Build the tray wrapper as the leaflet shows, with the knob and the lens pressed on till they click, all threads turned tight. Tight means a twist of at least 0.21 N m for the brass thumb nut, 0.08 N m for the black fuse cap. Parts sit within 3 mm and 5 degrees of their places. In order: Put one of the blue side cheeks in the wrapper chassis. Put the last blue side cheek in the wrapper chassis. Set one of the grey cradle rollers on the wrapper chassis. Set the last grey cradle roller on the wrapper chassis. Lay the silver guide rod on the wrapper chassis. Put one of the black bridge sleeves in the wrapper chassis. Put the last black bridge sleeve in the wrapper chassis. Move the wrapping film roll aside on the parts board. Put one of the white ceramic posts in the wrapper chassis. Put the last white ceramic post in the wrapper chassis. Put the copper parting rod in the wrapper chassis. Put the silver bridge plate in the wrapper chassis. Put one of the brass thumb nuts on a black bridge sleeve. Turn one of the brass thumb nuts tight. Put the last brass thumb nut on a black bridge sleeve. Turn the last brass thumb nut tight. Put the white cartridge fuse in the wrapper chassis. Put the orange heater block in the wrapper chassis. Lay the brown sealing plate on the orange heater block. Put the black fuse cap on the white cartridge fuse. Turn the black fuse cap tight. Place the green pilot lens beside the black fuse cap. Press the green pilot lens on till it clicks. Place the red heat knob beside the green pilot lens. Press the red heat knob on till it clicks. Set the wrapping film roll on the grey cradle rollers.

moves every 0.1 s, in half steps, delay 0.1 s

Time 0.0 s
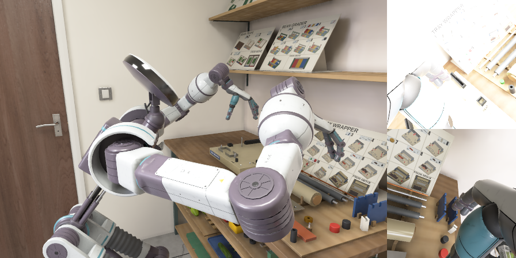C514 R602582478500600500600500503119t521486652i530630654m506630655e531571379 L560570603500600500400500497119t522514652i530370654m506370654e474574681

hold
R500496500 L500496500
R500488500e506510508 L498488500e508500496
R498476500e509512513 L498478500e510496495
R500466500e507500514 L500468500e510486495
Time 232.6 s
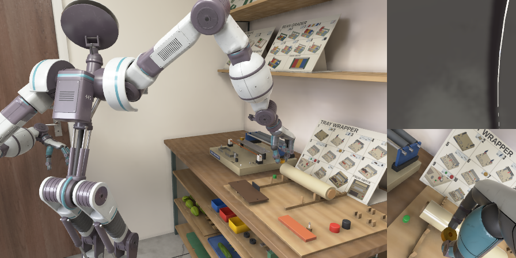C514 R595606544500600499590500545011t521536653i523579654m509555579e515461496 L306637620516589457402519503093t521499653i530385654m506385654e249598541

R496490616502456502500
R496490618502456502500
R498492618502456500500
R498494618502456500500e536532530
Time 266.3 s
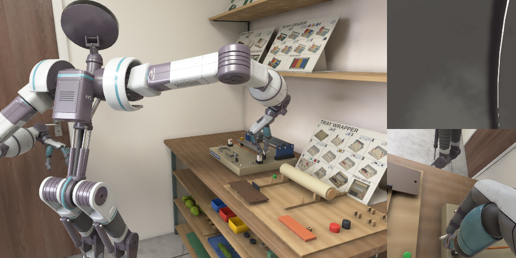C514 R581606580522597504403521511000t521546653i525568655m508555586e534503498 L306637620516589457402519503093t521499653i530385654m506385654e249598541

R421516584494486496500
R420524574494486496500
R420532564494486498500
R431536548496490498500
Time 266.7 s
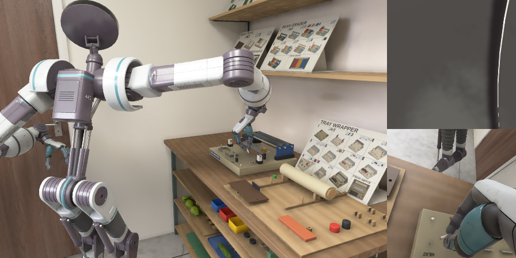C514 R564610597525597502403525499000t521546653i525568655m508555586e539507505 L306637620516589457402519503093t521499653i530385654m506385654e249598541

R448534537498494498500
R467524522500496500500
R483516511
R494508506
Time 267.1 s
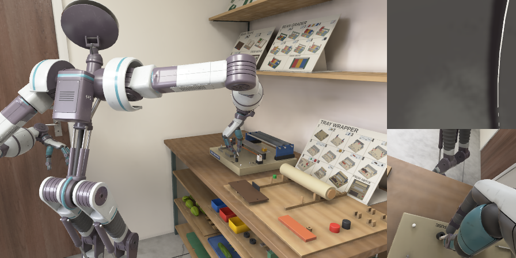C514 R554617604527596501404527494000t521546653i525568655m508555586e542511512 L306637620516589457402519503093t521499653i530385654m506385654e249598541

hold
hold
hold
R498502500
R496506500
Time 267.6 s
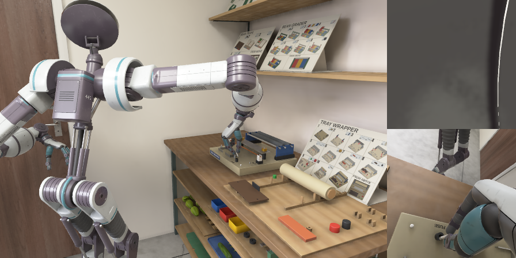C514 R553617604526596501404526494000t521546653i525568655m508555586e543511513 L306637620516589457402520503093t521499653i530385654m506385654e249598541

R496508500
R496508500
R496508502
R498506502
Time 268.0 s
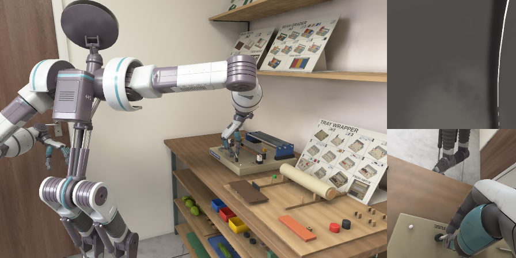C514 R552619604526596501404526494000t521546653i525568655m508555586e543512513 L306637620516589457402519503093t521499653i530385654m506385654e249598541

R498504502
R498504500
R498506500
hold
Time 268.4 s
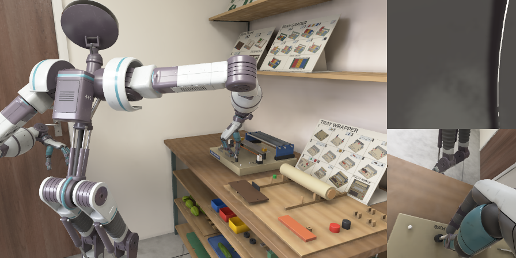C514 R552620605526596501404526494000t521546653i525568655m508555586e543512513 L306637620516589457402519503093t521499653i530385654m506385654e249598541

R500502502
hold
hold
hold
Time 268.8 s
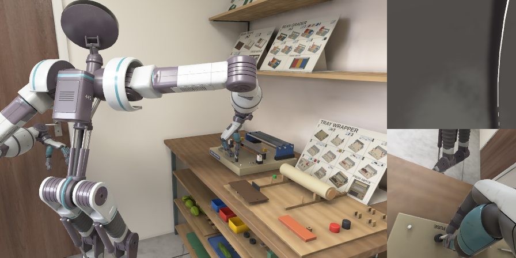C514 R552621605526596501404526494000t521546653i525568655m508555586e543512514 L306637620516589457402519503093t521499653i530385654m506385654e249598541

R502500498504500506500
R506498494511500517500
R511498491517500523500e491498477
R513500489521500525500
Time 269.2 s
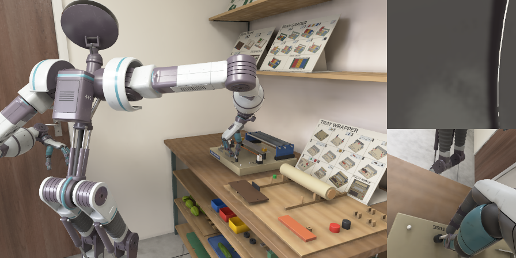C514 R552620605519598506402519495000t521546653i525568655m508555586e543512513 L306637620517589457402520503093t521499653i530385654m506385654e249598541

R513502491521500525500
R511504491519500525500
R510504493519500525500
R510506493521500525500
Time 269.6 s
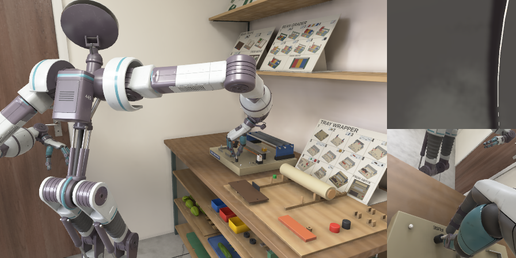C514 R554621603500598521400501497000t521546653i525568655m508555586e541512510 L306637620517589457402520503093t521499653i530385654m506385654e249598541

R508508494517500519500
R504510496
R500510500
R498510500
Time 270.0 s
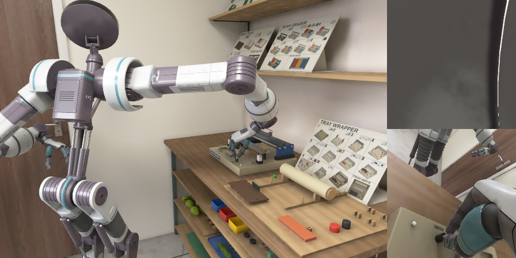C514 R555622602490595530401490497000t521546653i525568655m508555586e542513510 L307637620517589457402519503093t521499653i530385654m506385654e249598541

R500508500
hold
hold
hold
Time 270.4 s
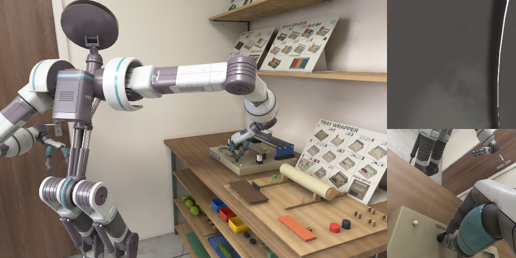C514 R555624602490595530401490497000t521547653i525568655m508555586e542514511 L306637620516589457402520503093t521499653i530385654m506385654e249598541

hold
Rt501502500i500497500
Rt500501500i500499500
Rt500499500i500501500
hold
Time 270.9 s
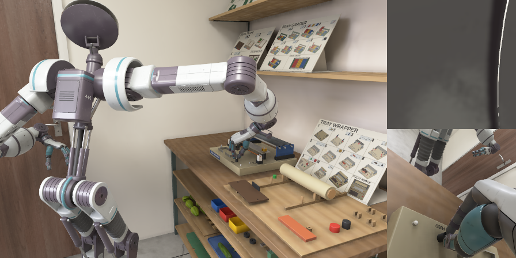C514 R555624602490595530401491497000t521546653i524569656m508555586e542514511 L306637620517589457402520503093t521499653i530385654m506385654e249598541

Rt500499500
Rt500498500i500501500
Rt500496500i499504500
Rt501495499i500504499
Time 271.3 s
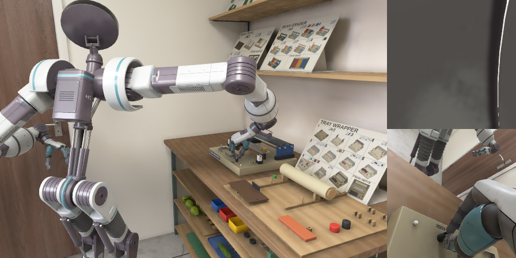C514 R555624602490595530401491497000t521545653i524570655m508555586e542514511 L306637620516589457402519503093t521499653i530385654m506385654e249598541

Rt501498500m500500502
Ri500502500m500500503
R500498500
R500492498m500500503
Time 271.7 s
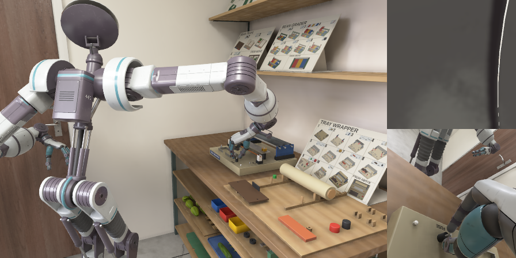C514 R555624602490595530401490497003t521541653i524574655m508554588e542514511 L306637620516589457402519503093t521499653i530385654m506385654e249598541

R502482494m500500503
R505472490
R515466485t500497500i499503500m500500502
R529462478498498500500t500494500i499507500m500500502
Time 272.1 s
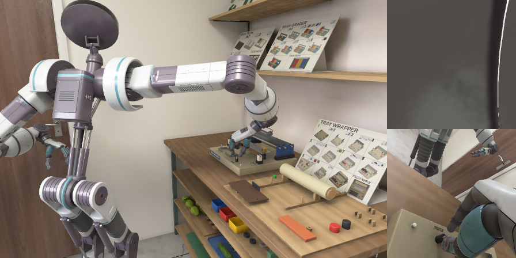C514 R555620601490595530400491497003t522541653i524575655m508554591e541512509 L306637620516589457402519503093t521499653i530385654m506385654e249598541

R548464467496496500500t500490500i499510500
R565472453496494500500t500489500i499511500e498500496
R573480440494494500500t500488500i498511500e498504496
R578486428492494498500t500489500i498511500e498504496
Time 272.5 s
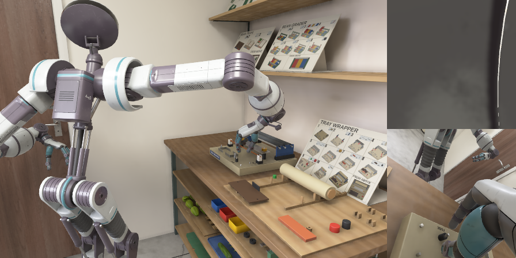C514 R565612594490595528401491494017t521532653i523584655m508554593e540510507 L306637620517589457402520503093t521499653i530385654m506385654e249598541

R575490416492492496500t500490500i499509500
R569494408494492496500
R563498401492494496500
R558498397492494498500
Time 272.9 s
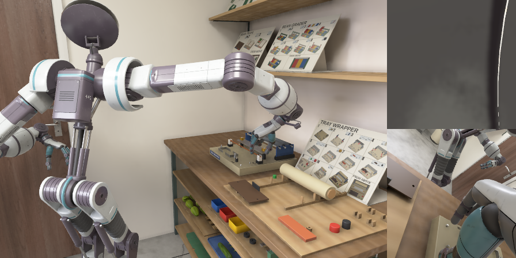C514 R579610579490596524401492490033t521521653i522595655m508554593e539510506 L307637620517589457402520503093t521499653i530385654m506385654e249598541

R552498395492492498500
R546500392492492496500
R540500390490494495500e491492485
R532500388490494495500e491494483
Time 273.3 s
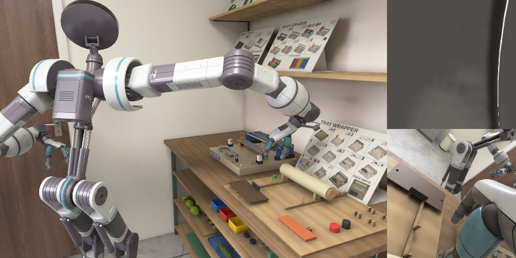C514 R593609553490598519401493484036t521519653i522596655m508554593e538508504 L306637620517589457402520503093t521499653i530385654m506385654e249598541

R528500387492492496500e489490483
R522502385492492496500e489486485
R518504385492492496500e489486485
R512506384492494496500e489488483
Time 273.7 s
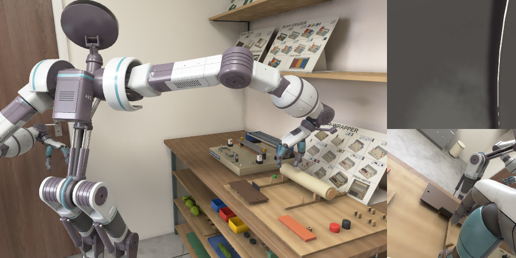C514 R599609528492599514402495480036t521519653i522596655m508554593e536506501 L306637620517589457402520503093t521499653i530385654m506385654e249598541

R506510384492494496500e487488481
R500518384492492496500e487490483
R492526387492492496500e489494483
R486532389492494496500e487496481
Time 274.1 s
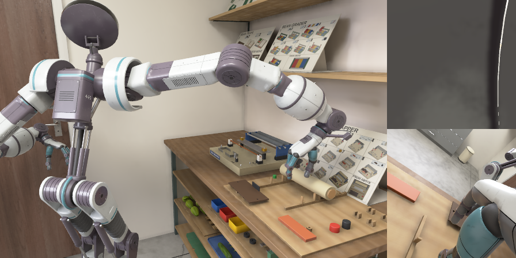C514 R600611503494599509403497475036t521519653i522596655m508554593e534504497 L306637620517589457402520503093t521499653i530385654m506385654e249598541

R480534391492494496500e485496479
R472538394492494496500e483496477
R463540402494494496500
R453538411494494496500
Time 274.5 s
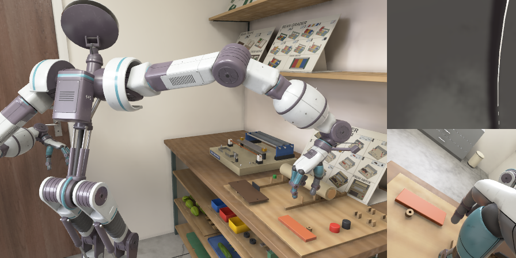C514 R596619479497600505404498471036t521519653i522596655m508554593e531504493 L306637620517589457402520503093t521499653i530385654m506385654e249598541

R450536427494494496500
R455532445494496496500
R466526464496498498500e485496481
R477520481498498500500
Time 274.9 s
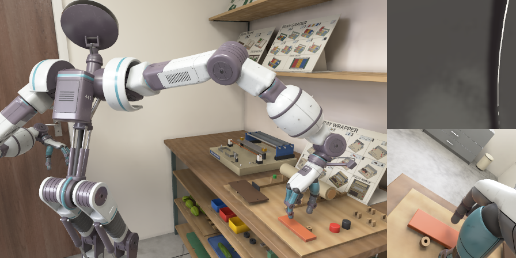C514 R587627464499600502405500467036t521519653i522596655m508554593e527501488 L306637620517589457402520503093t521499653i530385654m506385654e249598541

R488512493
hold
R500500500498500500500
hold
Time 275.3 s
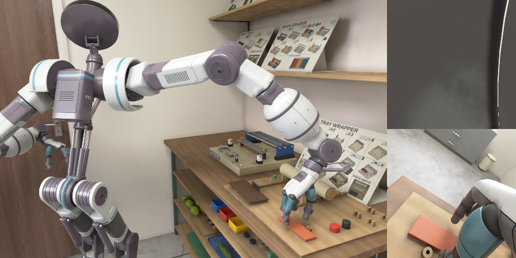C514 R583630460500600501406500466036t521519653i522596655m508554593e526501486 L306637620517589457402519503093t521499653i530385654m506385654e249598541

hold
R500506500
R500512500
R498520500
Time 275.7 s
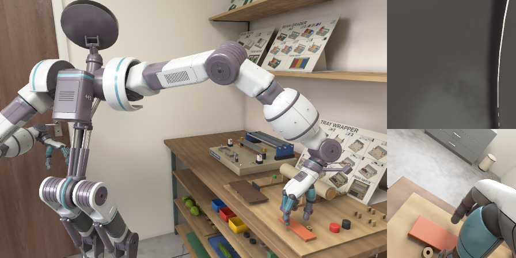C514 R583631460500600500406500466036t521519653i522596655m508554593e526502486 L306637620517589457402520503093t521499653i530385654m506385654e249598541

R498526500
R498524500
R500518502
R500508500
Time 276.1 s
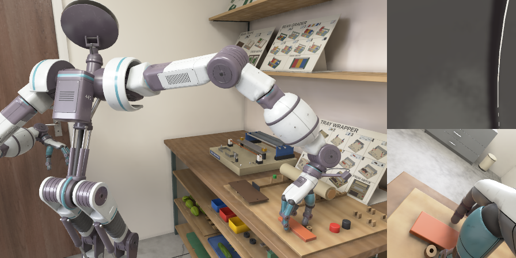C514 R583635460500600500406500466036t521519653i522596655m508554593e528505488 L306637620517589457402520503093t521499653i530385654m506385654e249598541

hold
Ri500500499
Rt500504500i500497500
Rt500507500i500495500
Rt500506500
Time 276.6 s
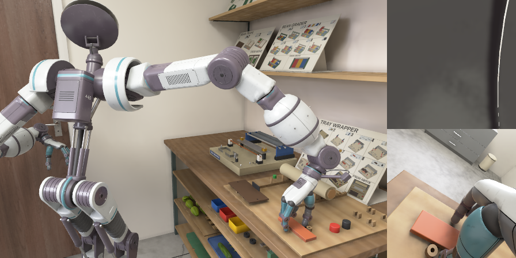C514 R582636460500600500406500466036t521519653i522596655m508554593e528505488 L306637620517589457402520503093t521499653i530385654m506385654e249598541

Rt500505500i500494500
Rt500498500i501494500
Rt500498500i501494500
Ri501493500
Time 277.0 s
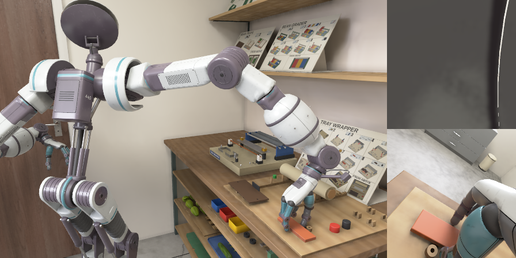C514 R582636460500600500406500466029t521525653i522592655m508554593e528505488 L306637620517589457402520503093t521499653i530385654m506385654e249598541

Ri501493500
Ri501493500
Ri501492500
Rt501506499i501493498m500500499
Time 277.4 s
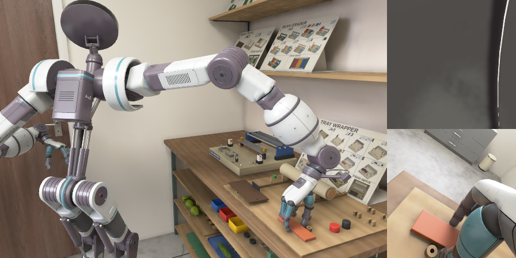C514 R582636460500600500406500467028t521522653i522588656m508554593e528505488 L306637620517589457402520503093t521499653i530385654m506385654e249598541

Rt501515498i502485496m500500496
Rt502524495i503478493
Rt501524495i503477493m500500496
Rt502524495i504476493m500500496
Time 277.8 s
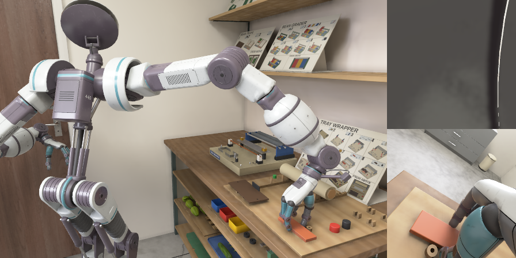C514 R582636460500600500406500467024t521525653i523584655m508554590e528505488 L306637620517589457402520503093t521499653i530385654m506385654e249598541

Ri504476493m500500496
Rm500500496
Rm500500496
hold
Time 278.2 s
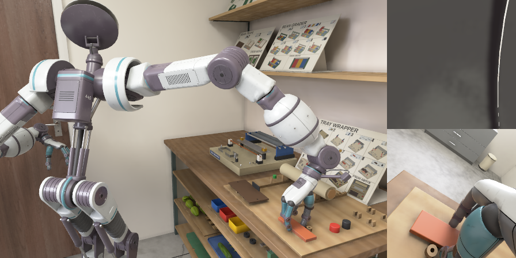C514 R582636460500600500406500467024t521525653i523584655m509555585e528505488 L306637620517589457402520503093t521499653i530385654m506385654e249598541

Rm500500496
R502496500
R502488500
R500476500m500501498
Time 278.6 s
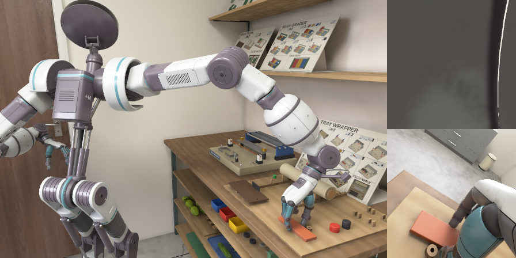C514 R583636460500600500406500467024t521525653i523584655m509555581e528505488 L306637620517589457402520503093t521499653i530385654m506385654e249598541

R500464500500502500500
R508454506500508500500e489484489
R515454517500518500500
R527458527502532500500
